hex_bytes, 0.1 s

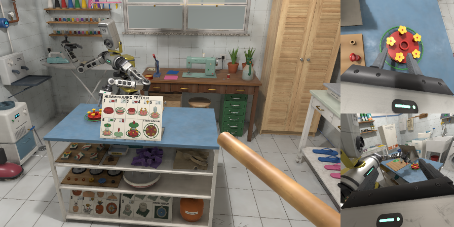R -883 434 2414, 72 7 -69, -69 -6 -72, 110. L -542 789 1870, -30 76 -57, -89 -1 45, 51. Base. Camera 880, 0 42 91, 100 0 0

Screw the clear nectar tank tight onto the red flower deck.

80080080080080080000082773D775821769776663800800800
